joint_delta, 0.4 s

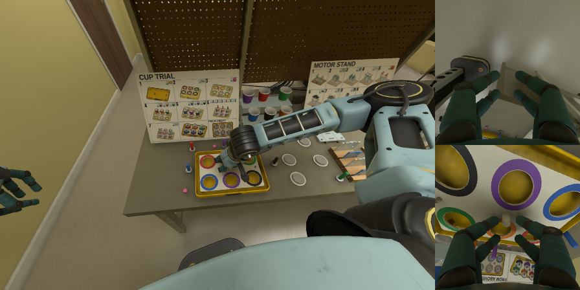R joints 95 54 -115 133 -121 69 171, 400 -157 54, 31 3 -95, -9 100 0, 26, tips 18 -21 130, 19 21 131, -19 20 131, -19 -20 131. L joints 90 86 -85 109 -89 94 32, 409 420 161, 0 0 -100, 98 17 0, 24, tips 19 20 131, 19 -20 131, -19 -20 131, -19 20 131. Torso joints 668. Base. Head -18 52. Camera 124 -22 561, 58 -19 -79, -31 -95 0

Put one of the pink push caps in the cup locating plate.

R541444535493593515450501t500499500i500500500m500500500r500500500 L480499518499499499499500m500500500r500500500 T501
